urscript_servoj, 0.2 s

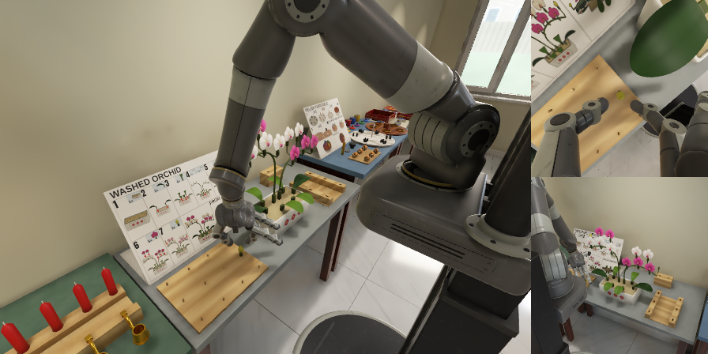R joints -52 51 -20 116 8 20 154, 473 203 78, 10 -19 -98, -69 -72 6, 35, tips 0 -30 175, 30 125 157, 0 28 178, -30 124 157. Torso joints 839. Base. Camera 24 621 642, 56 -67 -48, -76 -65 3
servoj([-0.8999, 0.8985, -0.3548, 2.0187, 0.1348, 0.3429, 2.6926])
rq_move(196)
set_thumb([0.000, -0.030, 0.175])
set_index([0.030, 0.125, 0.157])
set_middle([0.000, 0.028, 0.178])
set_ring([-0.030, 0.124, 0.157])
set_torso([0.839])
set_base([0.000, 0.000, 0.0000])

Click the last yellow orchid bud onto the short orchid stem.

servoj([-0.8977, 0.9074, -0.3579, 2.0285, 0.1842, 0.3171, 2.6639])
rq_move(195)
set_thumb([0.000, -0.031, 0.175])
set_index([0.030, 0.124, 0.157])
set_middle([0.000, 0.029, 0.178])
set_base([0.000, 0.000, 0.0003])
